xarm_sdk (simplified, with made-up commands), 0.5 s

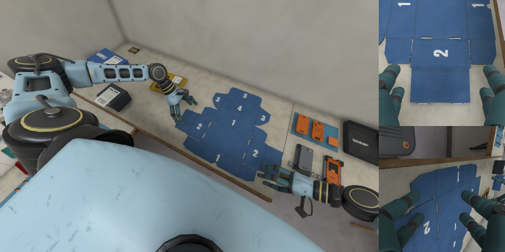R 293 -201 80, 0 77 -64, 0 64 77, 54, tips 19 -36 131, 19 34 131, -19 34 131, -19 -34 131. L 396 203 84, -1 -57 -82, -100 0 1, 112, tips 19 64 131, 19 -65 131, -19 -65 131, -19 65 131. Base. Head 29 63. Camera 108 30 599, 40 22 -89, 48 -88 0
right.set_servo_cartesian([292.7, -201.0, 80.0, 129.9, -0.1, 179.8])
right.set_gripper_position(410)
right.move_thumb(18.6, -36.1, 130.8)
right.move_index(18.6, 34.0, 131.2)
right.move_middle(-18.6, 34.0, 131.2)
right.move_ring(-18.6, -34.0, 131.2)
left.set_servo_cartesian([396.1, 203.5, 84.5, 179.6, -34.8, -90.0])
left.set_gripper_position(850)
left.move_thumb(18.6, 64.1, 131.1)
left.move_index(18.6, -64.5, 130.8)
left.move_middle(-18.6, -64.5, 130.8)
left.move_ring(-18.6, 65.2, 130.8)
base.move(0.0, 0.0, 0.0)
head.move(28.6, 62.9)

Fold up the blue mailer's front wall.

right.set_servo_cartesian([292.8, -200.9, 61.2, 130.0, -0.1, 179.7])
right.set_gripper_position(200)
right.move_thumb(18.6, -21.2, 131.1)
right.move_index(18.6, 22.0, 131.3)
right.move_middle(-18.6, 22.5, 131.3)
right.move_ring(-18.6, -22.0, 131.3)
left.set_servo_cartesian([395.6, 203.8, 66.6, 179.6, -34.7, -89.9])
left.set_gripper_position(688)
left.move_thumb(18.6, 53.0, 131.3)
left.move_index(18.6, -52.1, 131.5)
left.move_middle(-18.6, -52.1, 131.5)
left.move_ring(-18.6, 51.5, 131.7)
base.move(-0.1, 0.0, 0.0)
